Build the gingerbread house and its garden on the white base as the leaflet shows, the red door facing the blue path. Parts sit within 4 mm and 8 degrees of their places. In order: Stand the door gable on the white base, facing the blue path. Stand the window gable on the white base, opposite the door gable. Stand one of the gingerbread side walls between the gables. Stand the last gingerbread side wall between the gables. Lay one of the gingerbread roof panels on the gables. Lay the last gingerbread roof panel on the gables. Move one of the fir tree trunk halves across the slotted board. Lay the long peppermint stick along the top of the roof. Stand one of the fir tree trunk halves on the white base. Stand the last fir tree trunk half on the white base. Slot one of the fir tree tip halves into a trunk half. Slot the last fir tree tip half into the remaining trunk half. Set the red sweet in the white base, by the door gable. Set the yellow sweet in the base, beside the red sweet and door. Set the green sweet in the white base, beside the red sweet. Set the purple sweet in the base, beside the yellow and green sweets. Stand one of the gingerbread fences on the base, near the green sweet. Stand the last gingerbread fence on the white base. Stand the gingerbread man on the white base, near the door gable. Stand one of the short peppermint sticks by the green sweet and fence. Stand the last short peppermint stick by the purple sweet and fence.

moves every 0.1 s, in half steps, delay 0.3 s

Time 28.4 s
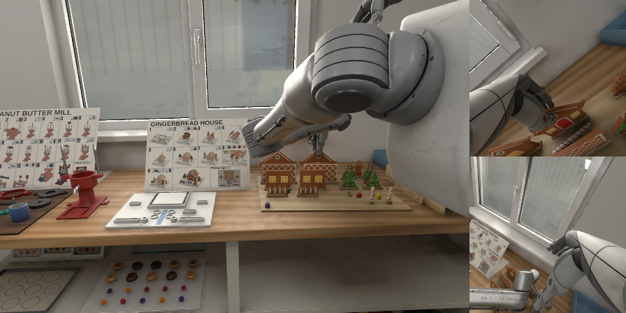C516 R595469482470594513480481596104t509490633i525612635m507613635r489613631e695461460 L584574529500600505494505400012t516463634i526434635m507435635r489457572e517539441

Lt501496500i500505500m500505500
Lt500501500i500500499m500502500
Lt501494498i499502499m500501499r500500499
Lt501488496i499504498m500503498r500500497
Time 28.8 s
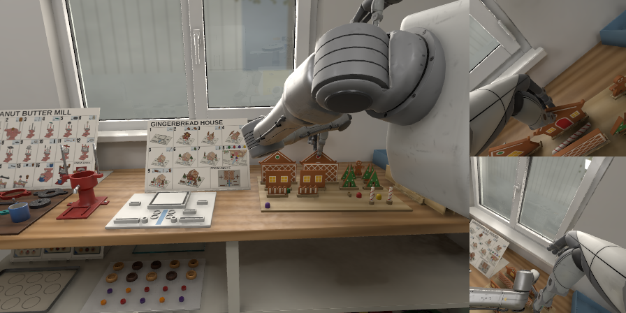C516 R595469481470594513480481596104t509490633i525612635m507613635r489613631e695461460 L584574529500600505494505400005t517460635i526439636m507439635r489457572e517539441

Lt502484494i499507498m499505497
L499488497t501486495m499506497r500500497
L499476497t501487495i498508497m499507497r500500497
R498498496 L498460496t501487495r500500497
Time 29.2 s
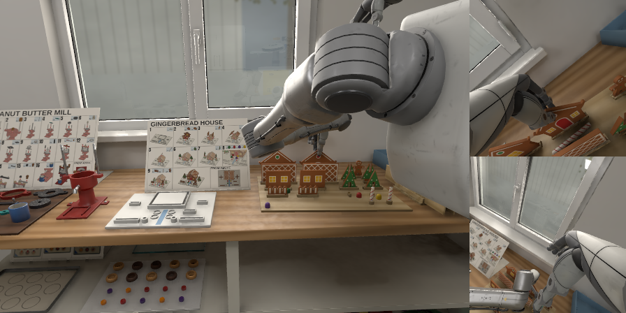C516 R595469481470594513480481596104t509490633i525612635m507613635r489613631e695461460 L584574529500600505494505400003t517459634i526439635m507439635r489457570e517539441

L495448497t501487495r500500497
L485428494t501486495m500506497r500499497e486462512
L473410486t501486496i499507498r500499497e472454511
L453410477t501486496r500499497e457460502
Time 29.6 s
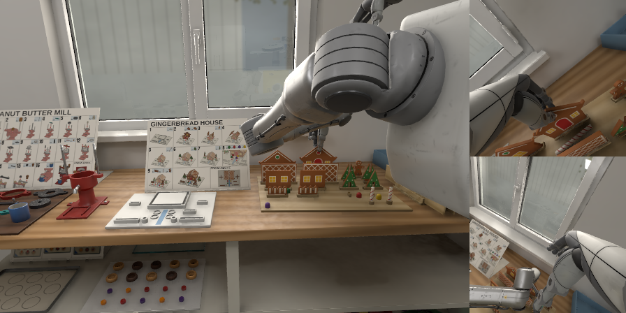C516 R595469481470594513480481596104t509490633i525612635m507613635r489613631e695461460 L584569529500600505494505400002t517459634i525440635m506440635r489457566e516537442

L431426468t501486495r500499497e442474489
L411448461t501486495e426482475
L402470458t501486495r500499498e419492464
L397488455499498502500t501486495r500498499e418502454
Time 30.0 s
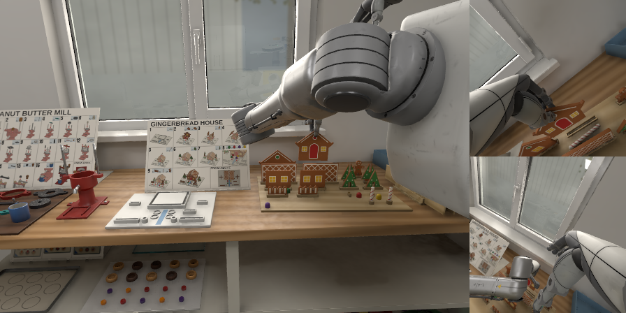C516 R595469482470594513480481596104t509490633i525612635m507613635r489613631e695461460 L576551526500600506494506400002t517459634i526440636m507440635r489455563e510529444

L397500455t501486495e418506447
L398506453t501486495e419504440
L398506453t501486495
L395506454t501486495
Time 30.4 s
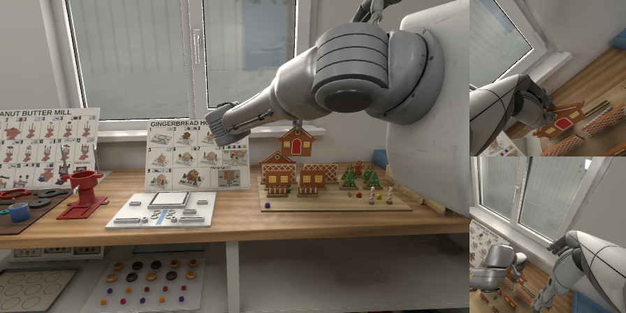C516 R595469481470594513480481596104t509490633i525612635m507613635r489613631e695461460 L556546517499600507495506400002t517458634i526440636m507440635r489454560e493528436

L398506453t501486495
L398504453499498502500t501486495
L399504454t501486495
L398506456t501486495
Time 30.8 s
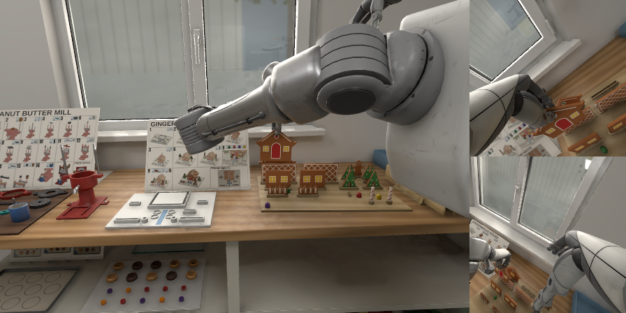C516 R595469481470594513480481596104t509490633i525612635m507613635r489613631e695461460 L534548507499600506495506400002t517458634i526440636m507440635r489453560e475528421

L398506456t501486495
L399504454499500502500t501487495
L402504453t500487495e456466421
L401504455499498502500t500486495e461462421
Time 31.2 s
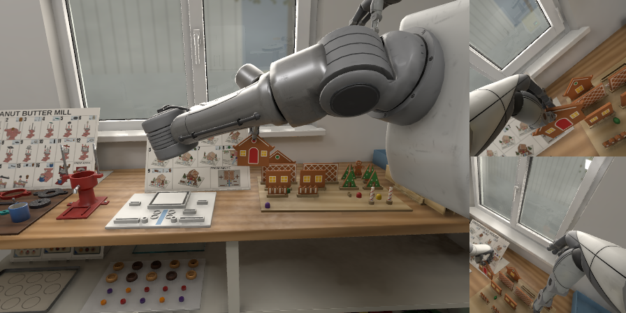C516 R595469481470594513480481596104t509490633i525612635m507613635r489613631e695461460 L512549498499600506496506400002t517458634i526440636m507440635r489453560e461527403

L401504455t500486495
L401504455t500486495
L401504455499500502500t500486495
L401504455t500486495
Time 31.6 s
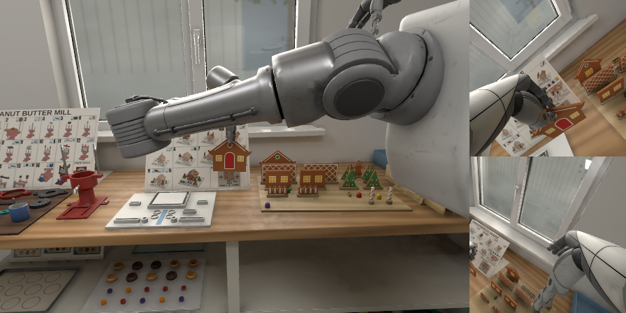C516 R595469481470594513480481596104t509490633i525612635m507613635r489613631e695461460 L490551488498600506496506400002t517459634i526440636m507440635r489453560e451520384

L401504455499498502500t500486495
L402506453t500486495
L404510454t500486495
L405520456t500486495
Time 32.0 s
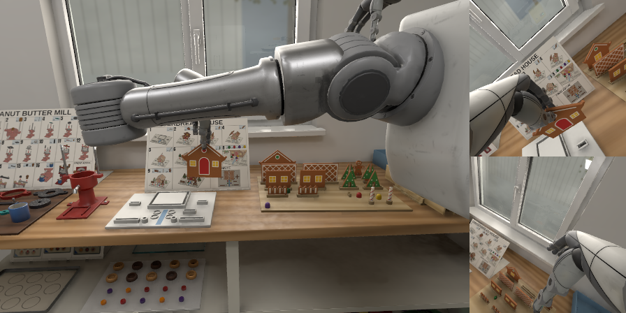C516 R594469481470594513480481596104t509490633i525612635m507613635r489613631e695461460 L468552479497600506496506400002t517459634i526440636m507440635r489453560e446510367

L411530459t500486495
L431542468501498503500t500486495
L457550479t500486495
L481544489t500486495
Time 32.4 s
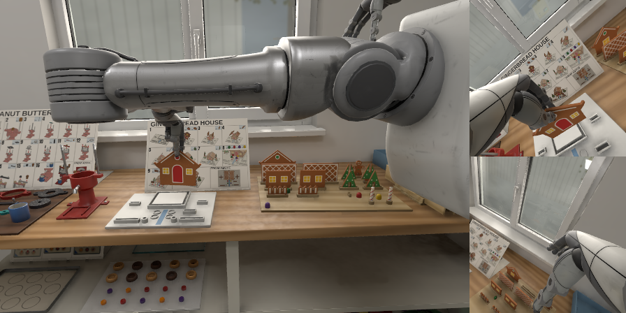C516 R595469481470594513480481596104t509490633i525612635m507613635r489613631e695461460 L447556469497600505497505400002t517459634i526440636m507440635r489453560e445500354

L496534495499500502500t500487495
L504518498t500487495
L504506498t500487495
Lt500486495i498507497
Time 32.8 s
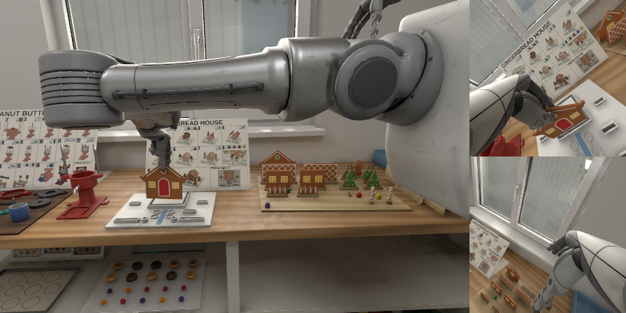C516 R594469481470594513480481596104t509490633i525612635m507613635r489613631e695461460 L438566466496600506497506400002t517459634i526440636m507440635r489453560e445501351

Lt500486496m500505498
Lt500486495
Lt500486496
Lt500487495
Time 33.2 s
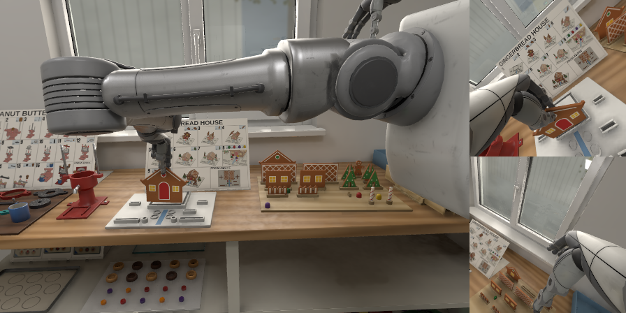C516 R595469481470594513480481596104t509490633i525612635m507613635r489613631e695461460 L438568466496600505497505400002t517459634i525440635m507440635r489453560e445503351

Lt500487495m499506497
L504496498t500487495
L507496497t500487495
L507496497t500487495
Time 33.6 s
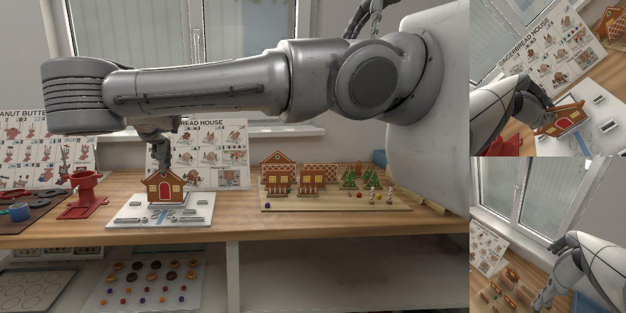C516 R595469481470594513480481596104t509490633i525612635m507613635r489613631e695461460 L438568466496600505497505400002t517458634i525440635m507440635r489453560e445504351

Lt500487495
Lt500487496
Lt500487496
Lt500487496
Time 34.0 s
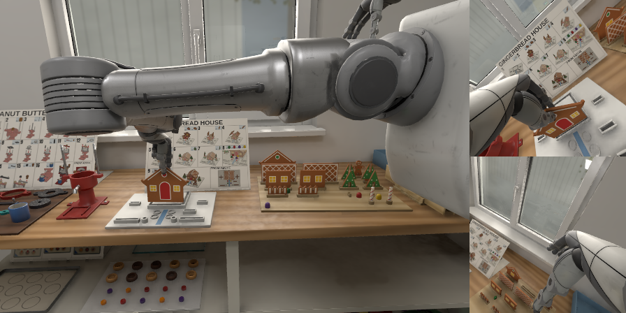C516 R595469481470594513480481596104t509490633i525612635m507613635r489613631e695461460 L439568466496600505497505400002t517459634i525440635m507440635r489453560e445503351

L502502497503502499500t500486496
L503506495t500486495
L503508495503502499500t500486495
L502506497t499487495
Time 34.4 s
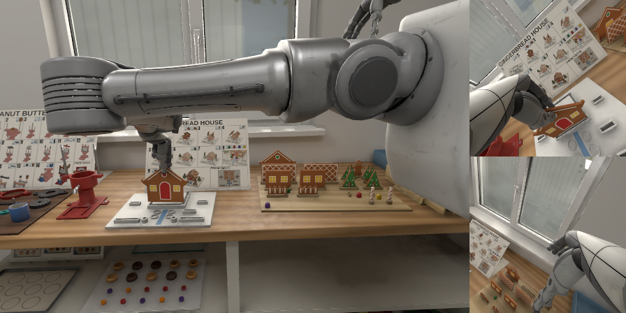C516 R595469481470594513480481596104t509490633i525612635m507613635r489613631e695461460 L439568466496600506497506400002t517459634i525440635m507440635r489453560e445503351

L505504499t499487495
L507502497t499487495
L504506498t499487496
L499510497499500497500t499487496
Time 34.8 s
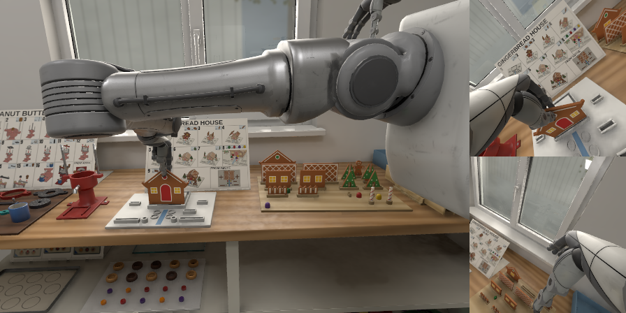C516 R595469481470594513480481596104t509490633i525612635m507613635r489613631e695461460 L439570465497600507496507400002t517459634i525440635m507440635r489453560e445504350

L497514498499500495500t499487496
L498518496499500495500t499486495
L499518497t499486495i499506498m500505498
L499516497t499486495
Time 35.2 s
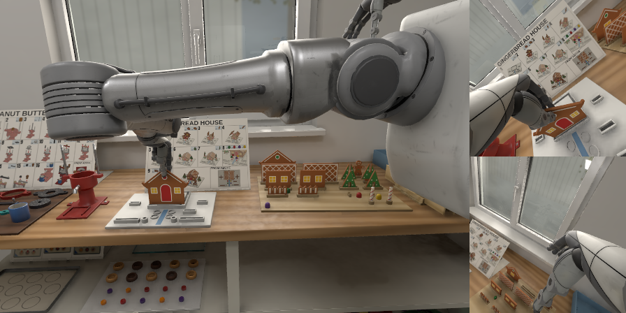C516 R595469481470594513480481596104t509490633i525612635m507613635r489613631e695461460 L438571466498600508496508400002t517459634i525440635m507441634r489453560e445505351

Lt499487495
Lt499487496
Lt499487496
Lt499487496
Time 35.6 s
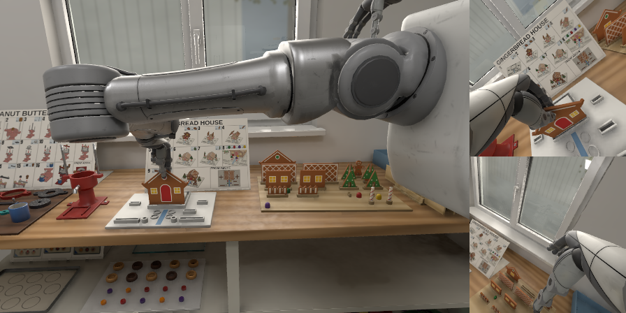C516 R595469481470594513480481596104t509490633i525612635m507613635r489613631e695461460 L438572466499600508496508400002t517458634i525440635m507440634r489453560e445506351

L500510496t499487496
L500502496t499487496
L500496496t499487496
L500496496t499487495
L502496497t499487495
Lt499487495
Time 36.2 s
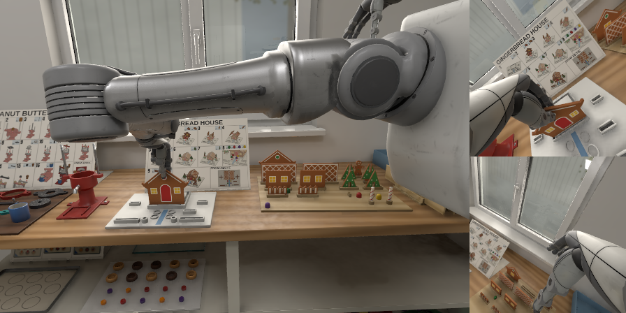C516 R595469481470594513480481596104t509490633i525612635m507613635r489613631e694461460 L438572466500600507496507400002t517458634i525440635m507440635r489453560e445506351

Lt498487496
Lt498487496
L502496497t498487496
L502494497t498487495
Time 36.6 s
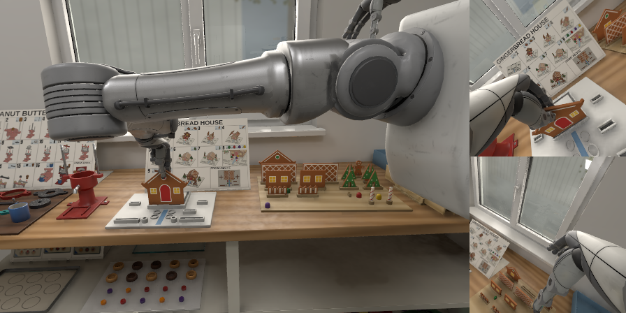C516 R594469481470594513480481596104t509490633i525612635m507613635r489613631e695461460 L438571466500600507496507400002t517459634i525440635m507440635r489453560e445505351

L505492499499498502500t498487495
L508490498499498506500t498487495
L508492498499498506500t498487495
L507494497500498504500t498487495
L504502498t498487496
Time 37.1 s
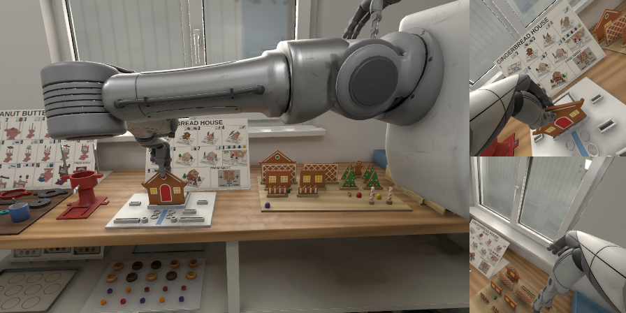C516 R594469481470594513480481596104t509490633i525612635m507613635r489613631e695461460 L438571465499600506497506400002t517458634i525440635m507440635r489453560e445505351

L504506498499500502500t498487496
L505506499t498487496
L507502497t498487495
L504504498501500498500t498487495
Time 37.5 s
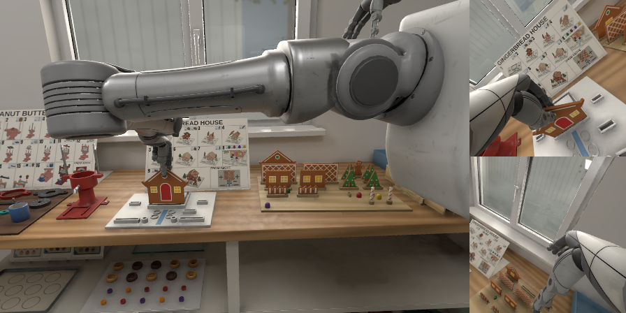C516 R595469481470594513480481596104t509490633i525612635m507613635r489613631e695461460 L439570465496600506498506400002t517459634i525440635m507440635r489453560e445505350

L499504497500500496500t498487495
L497508498500500496500t498487495
L496510500500500496500t498487496
L497508498t498487496
